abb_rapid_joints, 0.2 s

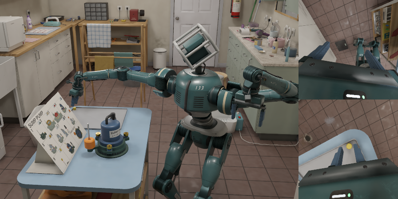R joints 98 92 -103 44 -93 72 -155, 263 -827 55, 9 -25 -96, -95 -32 0, 33. L joints 168 70 -135 102 119 -115 29, 331 402 318, 0 0 -100, 0 -100 0, 110. Torso joints 323. Base. Camera 1560 784 924, -74 -55 -39, -59 80 0
T_ROB_R: MoveAbsJ [97.7,92.0,-103.0,44.2,-92.6,71.9,-155.1], vmax, fine, tool0;
T_ROB_R: g_MoveTo 32.9;
T_ROB_L: MoveAbsJ [168.1,70.1,-135.1,102.3,118.7,-115.0,28.7], vmax, fine, tool0;
T_ROB_L: g_MoveTo 110.0;
Set_torso [323.1];
Set_base [0.0,0.0,0.0];

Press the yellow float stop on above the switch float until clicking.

T_ROB_R: MoveAbsJ [97.7,92.0,-103.1,44.2,-92.7,71.9,-155.0], vmax, fine, tool0;
